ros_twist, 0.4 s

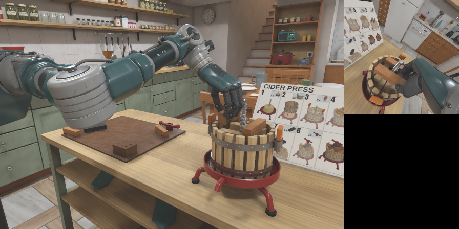R 164 -702 240, 15 -7 -99, -35 -94 1, 19, tips 15 29 124, 21 63 125, 4 63 125, -13 61 122, -28 60 109. Base. Camera -463 -725 414, 92 27 -28, 28 -96 -3

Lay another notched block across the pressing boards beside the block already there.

twist: {linear: {x: -0.001, y: 0.000, z: -0.058}, angular: {x: 0.00, y: 0.01, z: 0.01}}
gripper: {position: 0.005}
thumb: {thumb_x: 0.000, thumb_y: 0.000, thumb_z: 0.000}
index: {index_x: 0.000, index_y: 0.000, index_z: 0.000}
middle: {middle_x: 0.000, middle_y: 0.000, middle_z: 0.000}
ring: {ring_x: 0.000, ring_y: 0.000, ring_z: 0.000}
little: {little_x: 0.000, little_y: 0.000, little_z: 0.000}
cmd_vel: {linear: {x: 0.000, y: 0.000}, angular: {z: 0.000}}
